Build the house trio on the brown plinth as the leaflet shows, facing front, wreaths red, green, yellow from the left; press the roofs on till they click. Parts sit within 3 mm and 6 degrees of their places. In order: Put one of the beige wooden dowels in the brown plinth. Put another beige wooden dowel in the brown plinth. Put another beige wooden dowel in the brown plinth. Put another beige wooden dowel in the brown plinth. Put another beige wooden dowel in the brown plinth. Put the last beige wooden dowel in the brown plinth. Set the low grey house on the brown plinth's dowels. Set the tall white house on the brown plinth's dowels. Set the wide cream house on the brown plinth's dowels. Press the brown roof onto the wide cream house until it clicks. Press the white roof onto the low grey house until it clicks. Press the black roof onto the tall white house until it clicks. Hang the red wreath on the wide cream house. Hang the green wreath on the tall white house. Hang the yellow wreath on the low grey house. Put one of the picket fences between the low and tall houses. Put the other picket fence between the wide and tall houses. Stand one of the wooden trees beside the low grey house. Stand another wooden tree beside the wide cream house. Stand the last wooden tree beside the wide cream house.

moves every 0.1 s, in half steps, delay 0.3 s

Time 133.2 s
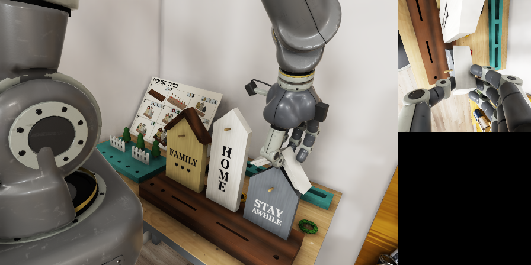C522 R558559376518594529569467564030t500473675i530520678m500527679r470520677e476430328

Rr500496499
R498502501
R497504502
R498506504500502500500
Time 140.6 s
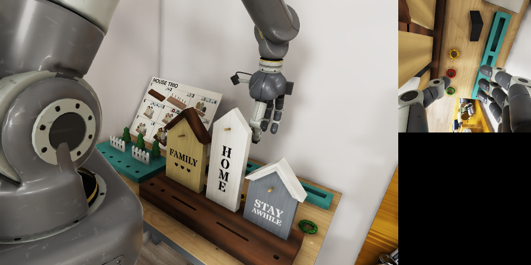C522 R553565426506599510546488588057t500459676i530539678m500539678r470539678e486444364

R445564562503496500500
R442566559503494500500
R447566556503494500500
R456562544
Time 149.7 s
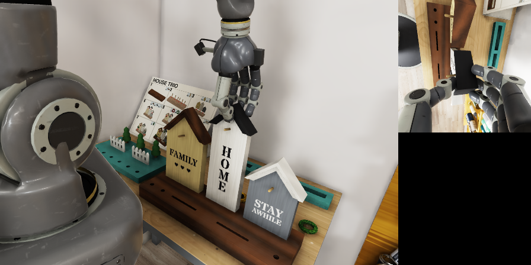C522 R530541398514597520559475577028t500475675i530522677m500527679r470521677e464428318

R500508500
R500512500
R500518500
R499520498
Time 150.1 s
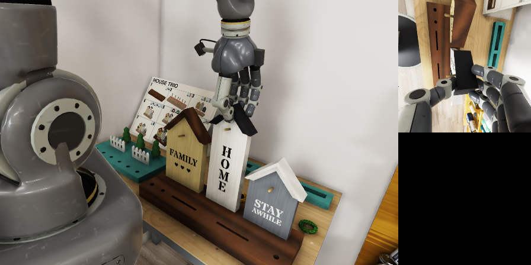C522 R530542398514597520559475577028t500475675i530522677m500527679r470521677e464428318

R499524498t500523491i500490497m500483495r500489497
hold
R497520500
R497510500
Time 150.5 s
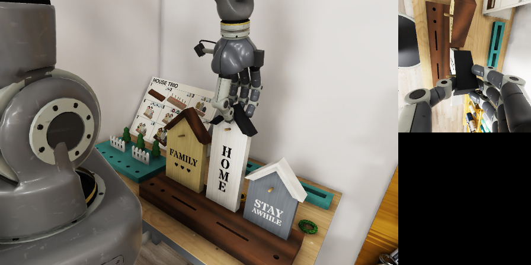C522 R530542398515597521559474577028t500476674i530522677m500527679r470522677e464428318

R497498500497500502500
R498496501
hold
hold
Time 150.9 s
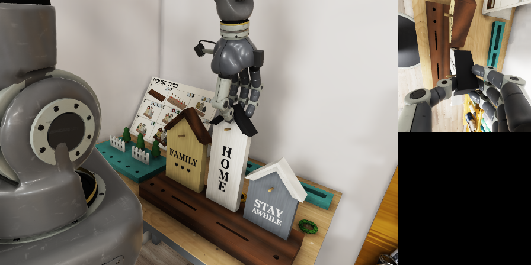C522 R530542398515597520559475577029t500476674i530522677m500528679r470522677e464428317

hold
Rt500512496i500495498m500491497r500494498
Rt500501500i500500501m500499500r500499500
Rt500499500i500502500m500501500r500502500
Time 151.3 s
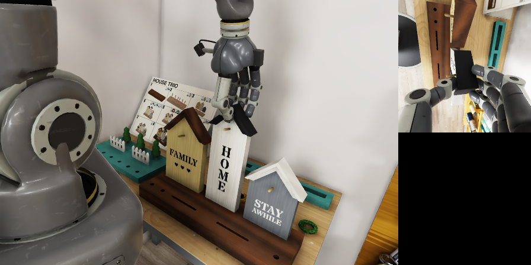C522 R530542398514597520559475577029t500476675i530522677m500528679r470522677e464428318

Rt500497500i500503500m500503500r500503500
Rt500496500i500504500m500503499r500505500
Rt500491500i500510501m500506499r500511501
Rt500488501i500513501m500509499r500515501
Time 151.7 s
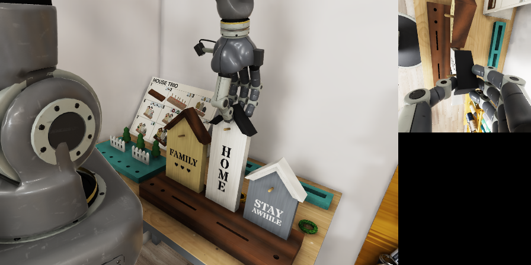C522 R530542398514597520559476577034t500474675i530523677m500531680r470523677e464428318

Rm500506499r500511501
Rm500502499r500506500
Rr500501500
hold
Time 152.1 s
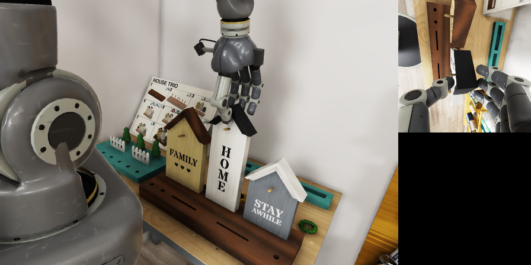C522 R530542398514597520559475577051t500464676i530535678m500538679r470536678e464428318

hold
hold
Rt500499500
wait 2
R500490500
R500478500
R502464499
R502456499
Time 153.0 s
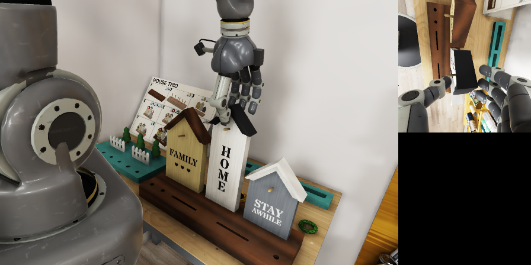C522 R530541398514597520559476577054t500461676i530537678m500538678r470537678e464428317

R502462499498498501500
R504476499497496502500
R521490494493490500500
R538504491490484500500
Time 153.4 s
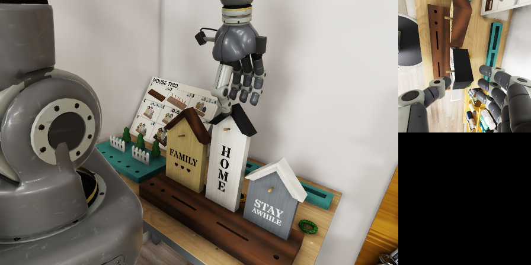C522 R530533398514597520559475577054t500460676i530537678m500538678r470537678e462428314

R561522494488482501500
R578540501488480501500
R587556514488480501500
R582566525490484500500t500496500i500504500m500504500r500504500
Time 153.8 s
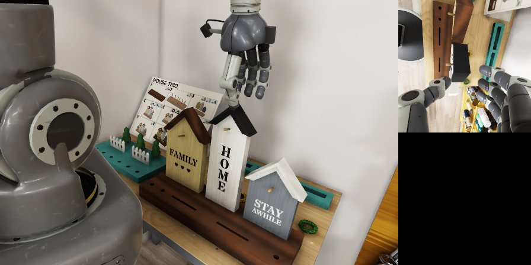C522 R536532397512598516552480583054t500460676i530537678m500538678r470537678e466428321

R574574534492486499500e561532599
R565580539494484499500e559540594
R553586540496484501500i500502500
R546592538496486501500
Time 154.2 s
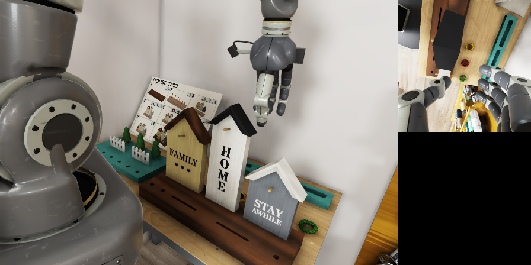C522 R554545400508599509540489591057t500459676i530539678m500539678r470539678e480433343

R537598529497486502500
R525604519498486504500
R514608505498484504500
R507608492498484504500
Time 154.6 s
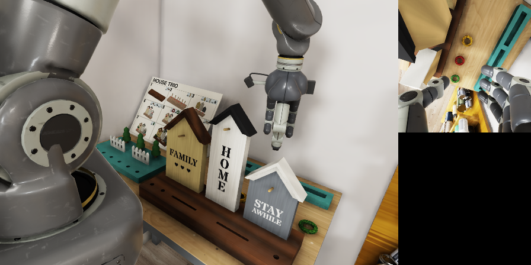C522 R566565409506600504529494596061t500457676i530541678m500541678r470541678e494445360

R501604482500486503500
R498598474500488503500
R495584476498492501500
R494568482500494500500
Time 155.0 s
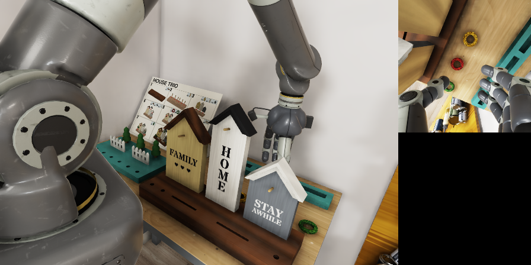C522 R568591408500600501516498599061t500457676i530541678m500542678r470541678e506456367

R497546490
R498528494
R499512498500500500500
hold
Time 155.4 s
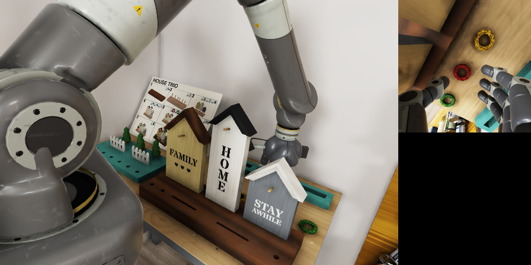C522 R568606404499600501512499599061t500457676i530541678m500542678r470541678e513463370

hold
R500500500
R500502500
R500508500
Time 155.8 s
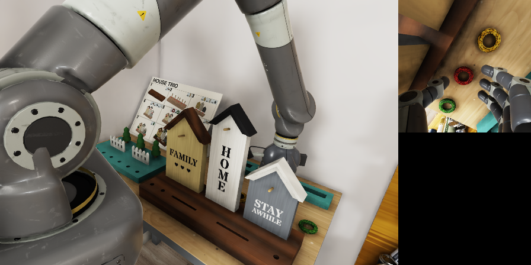C522 R568608404499600501511499599061t500457676i530541678m500542678r470541678e514463370

R502518499
R504530499
R504538499
R503532500
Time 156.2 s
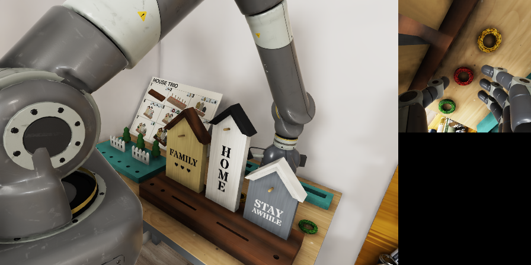C522 R568610404499600501511499599061t500457676i530541678m500542678r470541678e515465370

R500520500
R500510500
Rt500508500i500492500m500491500r500492500
Rt500502500i500499500m500499500r500499500
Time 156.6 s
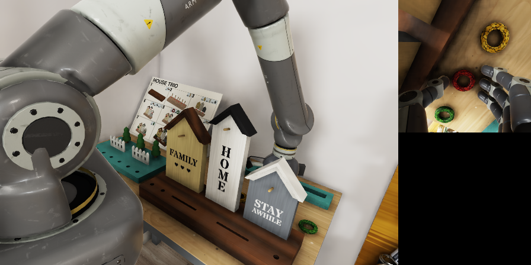C522 R568616404500600501512499599061t500457676i530541678m500541678r470541678e517469372

Rt500505500i500499500m500498500r500498500
Rt500509499i500498500m500497500r500497500
Rt500510499m500496500
hold
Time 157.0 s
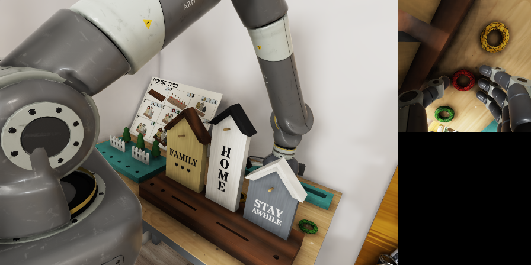C522 R569616404500600500512500599058t500458676i530538678m500539678r470538678e517469372

Rt500508499i500496500m500495500r500496500
Rt500506499i500496499m500494499r500495499
hold
R499506498t500506499i500497499m500493499
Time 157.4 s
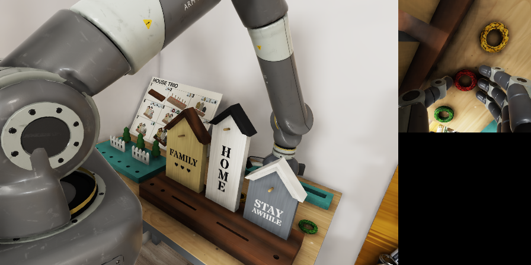C522 R569616404500600501511499599050t500464675i530536678m500537678r470536678e517469372

R497498500
R497484500e490490500
R500470500t500505499i500498500r500498500e485482497
R500454500t500505499m500493499e482474489
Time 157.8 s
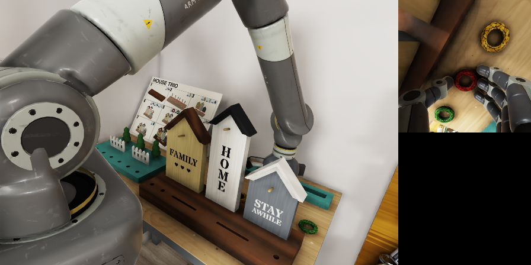C522 R568616404499600501512499599047t500466675i530532677m500537678r470532677e517469372

R500440500e476466485
R500424500m500492499r500499500
R500410500t500506499r500499500
R500400500
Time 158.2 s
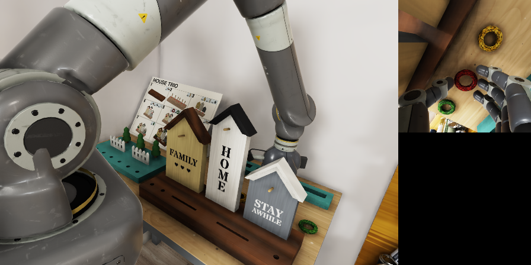C522 R568607404500600501511499599047t500467675i530530677m500537678r470530677e513463370

R500398500i500499500
R500398500
R500398500
R502396499
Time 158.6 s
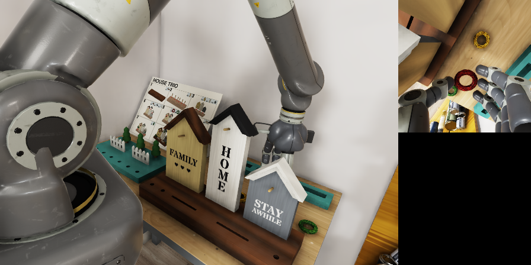C522 R568585404500600501511499599047t500467675i530530677m500537678r470529677e505452363

R500396500
R501396502
R501398502
R503400500
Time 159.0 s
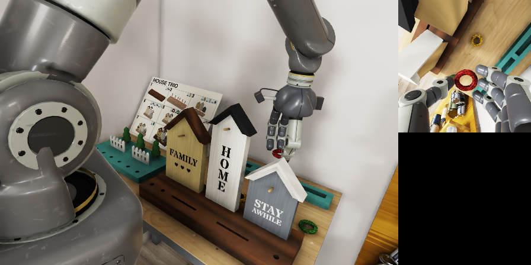C522 R568562404500600501511499599047t500467675i530529677m500537678r470529677e497444355

R502402499
R500412500
R500428500
R501448502
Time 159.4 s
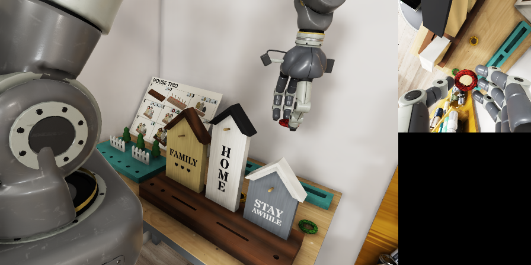C522 R568540404500600501511499599047t500467675i530529677m500537678r470529677e492439349

R503468500
R500484500
R500494500
hold
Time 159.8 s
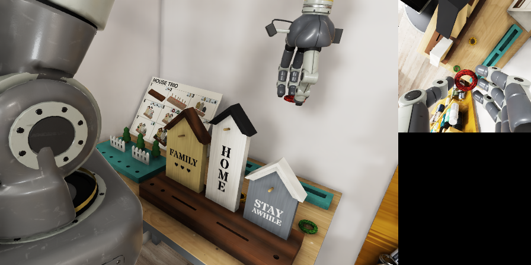C522 R568528404500600501511499599047t500467675i530529677m500537678r470529677e490438347

hold
B499500500
B494500500
B484500500
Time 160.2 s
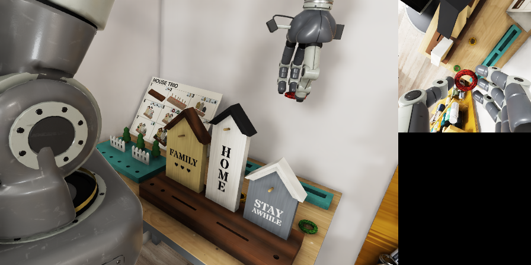C522 R568527404499600501511499599047t500467675i530529677m500537678r470529677e490438347

B472500500
B461500500
B451500500
B444500500
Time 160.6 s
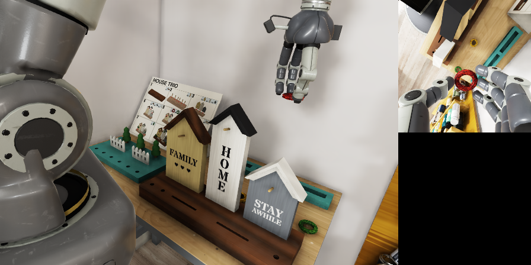C522 R563528400499600501511500599047t500467675i530529677m500537678r470529677e485438343

Rm500490498r500499500 B439500500
B437500500
B436500500
B437500500
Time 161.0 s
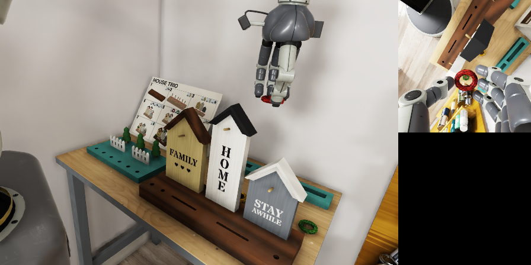C522 R545527385499600501512499599047t500467675i530529677m500537678r470529677e466438328

B441500500
B447500500
B455500500
B465500500
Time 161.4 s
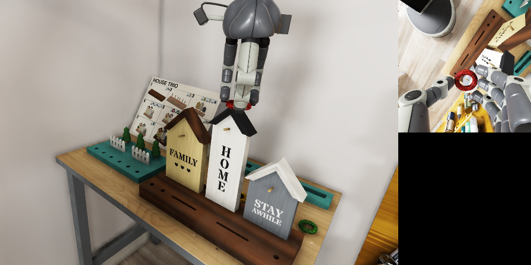C522 R523527368499600501512499599046t500467675i530529677m500537678r470529677e444438311

B476500500
B488500500
hold
hold
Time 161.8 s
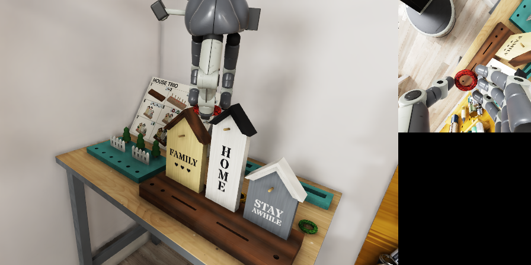C522 R510527357500600501512499599046t500467675i530529677m500537678r470529677e432438301

hold
hold
R498502501500498497500
R498504507501496494500
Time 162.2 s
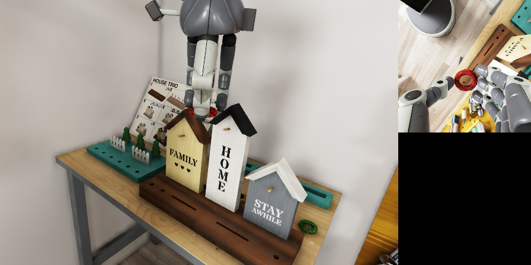C522 R510527357499600501511499599046t500467675i530529677m500537678r470529677e431438301

R494508509503492490500
R493512513506488485500
R492518519511482481500
R490524523511480479500
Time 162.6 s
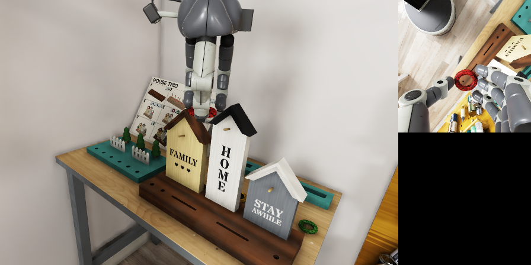C522 R509528358503600502508498600046t500467675i530529677m500537678r470529677e430437300

R489528526513478477500
R491530527516476478500
R491530524517474477500
R493530523516476475500
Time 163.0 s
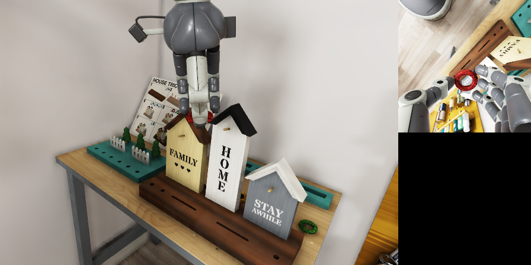C522 R508534364517598512493490599046t500467675i530529677m500537678r470528677e424434296

R494530525515476476500
R493530528515476476500
R494530525516476475500
R491530524515476473500
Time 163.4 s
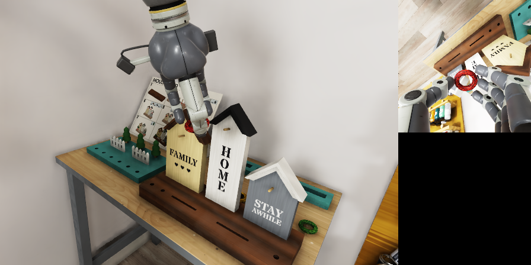C522 R506540370530591527472482594046t500467675i530529677m500537678r470528677e421432292

R491530527514478472500
R490530530514480472500
R489530531511480471500
R484530532510482470500
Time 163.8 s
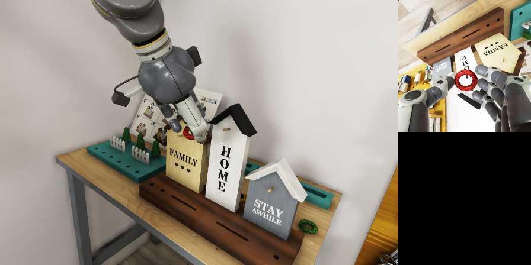C522 R505547376541581542452480585046t500467675i530529677m500537678r470528677e421432291

R480532536510482470500
R478534540509482468500e519516541
R476534538509484466500
R475534539509486466500
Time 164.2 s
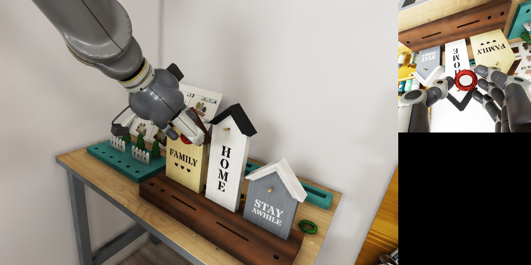C522 R502553384550567554437486576046t500467675i530529677m500537678r470528677e423434296

R472534542507486467500
R473534543506486465500
R473534543506486465500
R474534542507486467500
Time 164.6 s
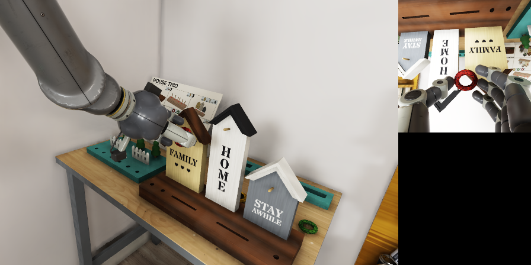C522 R497560393558550564426499568046t500467675i530529677m500537678r470528677e427439309

R478530540506486468500
R483526533507486470500
R489518526508488474500
R496512518505488481500
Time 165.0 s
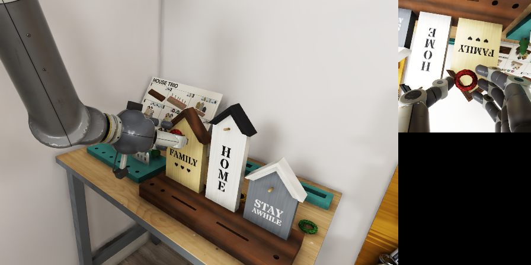C522 R491566402561532572421515560046t500467675i530529677m500537678r470528677e431450325

R502508509503492488500
R502504503504494492500
hold
hold
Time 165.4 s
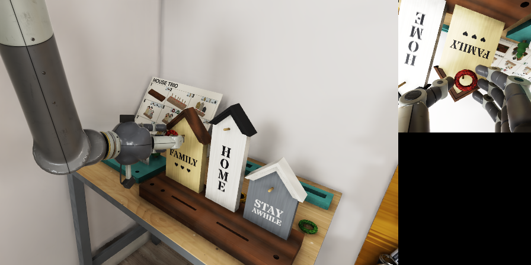C522 R490569406559521578420525554046t500467675i530529677m500537678r470528677e434459334

hold
R508500504t500504500m500492499
R516502511t500503500i500501501r500501501
R521506517t500502500m500493499
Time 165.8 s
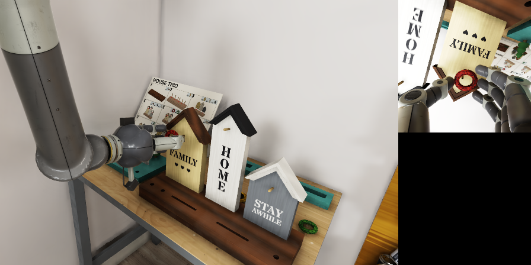C522 R490569407558519579419526553046t500467675i530529677m500537678r470528677e435460334

R519508518r500502501
R516508518i500501500m500494499
R513506513
R508506507t500502499
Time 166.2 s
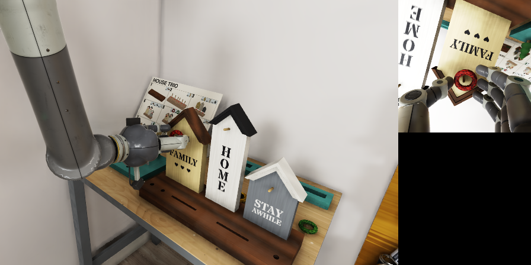C522 R494570410558519579419526553047t500466676i530530678m500536678r470530678e436462336

R501504502m500495499
R500502500
hold
hold
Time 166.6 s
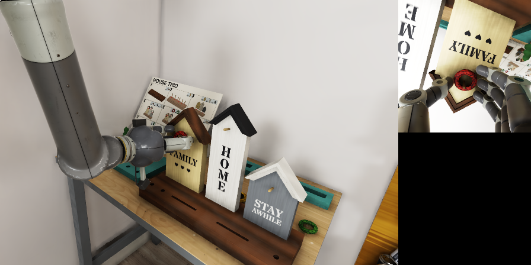C522 R496571412558519579419526553047t500465676i530531678m500536678r470530678e437464337

Rt500501500m500498500
Rt500500501m500500501
Rt500498500i500502500m500502500r500502500
Rt500497500i500503500m500503500r500503500
Ri500505500m500502499r500506500
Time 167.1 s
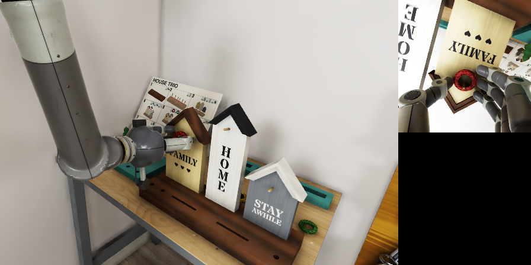C522 R496572412558519579419526553049t500464676i530531678m500536679r470530678e437464337

Rm500500499
hold
Rt500499500m500499500
hold
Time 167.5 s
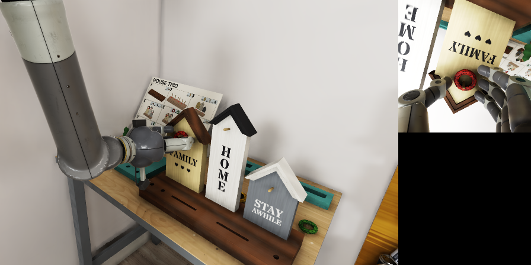C522 R496572412558519579419526553053t500462676i530535678m500538678r470535678e437464337

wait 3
R499500498
R495498494
R491498489
R489496486
R491498489
hold
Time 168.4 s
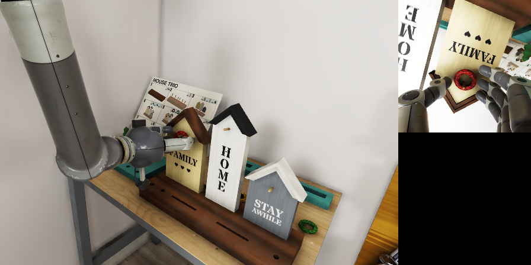C522 R495571411558519579419526553053t500461676i530536678m500537678r470537678e437463336

hold
R500500500
hold
R496498495
